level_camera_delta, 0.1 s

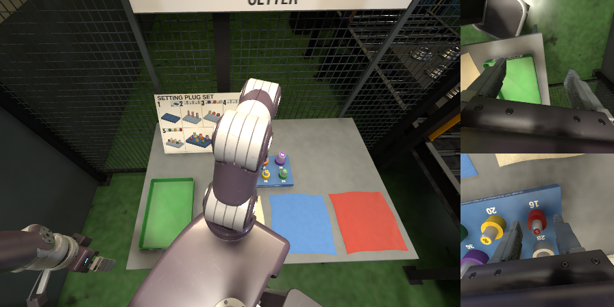R 89 829 425, 0 100 1, -100 0 -4, 51. L -381 638 58, -1 100 0, -95 -1 30, 94. Base. Head -57 57. Camera 899, 0 84 54, 100 0 0

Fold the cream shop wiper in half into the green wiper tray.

R500460500 L500500499 B500500500
